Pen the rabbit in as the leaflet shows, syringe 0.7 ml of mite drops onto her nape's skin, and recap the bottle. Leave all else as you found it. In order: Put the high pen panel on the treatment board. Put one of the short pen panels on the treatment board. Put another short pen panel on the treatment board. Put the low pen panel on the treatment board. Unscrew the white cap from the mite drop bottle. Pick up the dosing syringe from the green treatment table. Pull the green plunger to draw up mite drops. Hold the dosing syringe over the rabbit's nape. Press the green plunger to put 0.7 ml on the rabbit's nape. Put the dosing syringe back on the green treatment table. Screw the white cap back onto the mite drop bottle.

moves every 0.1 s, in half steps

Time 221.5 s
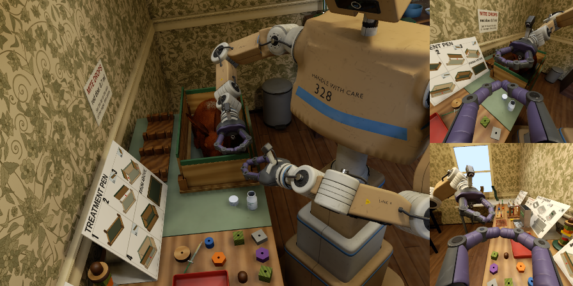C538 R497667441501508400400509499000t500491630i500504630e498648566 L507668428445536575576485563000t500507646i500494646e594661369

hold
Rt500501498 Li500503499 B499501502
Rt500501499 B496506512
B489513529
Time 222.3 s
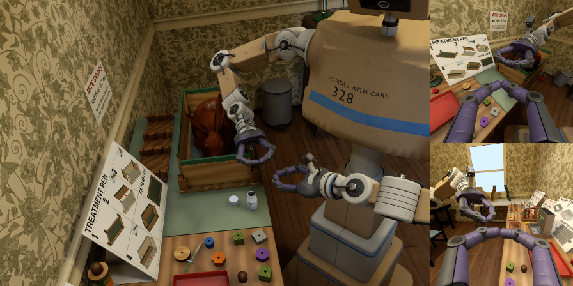C538 R517667423517508402402509484000t500491630i500505629e497648547 L529667412434536566566485574000t500507646i500493646e624661367

B484520544
B491511524
B499502515
B505496523
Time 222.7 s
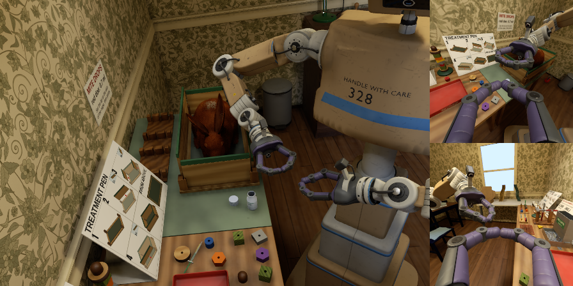C538 R528667415526508404404509475000t500491630i500505629e497648536 L540667405428536560559485580000t500507646i500493646e639661369

B510493540
B513491554
B515489561
B514490558
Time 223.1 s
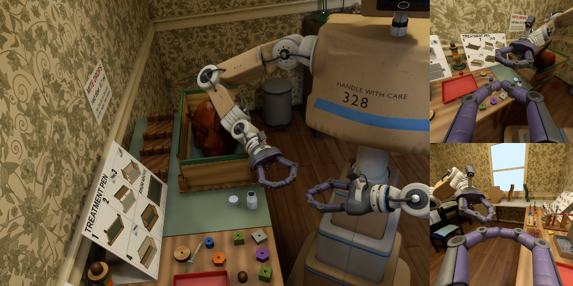C538 R529667401539508408408510462000t500491630i500505629e483648517 L544668393421536549547485587000t500507646i500493646e647661371

B512492548
B508494532
hold
hold
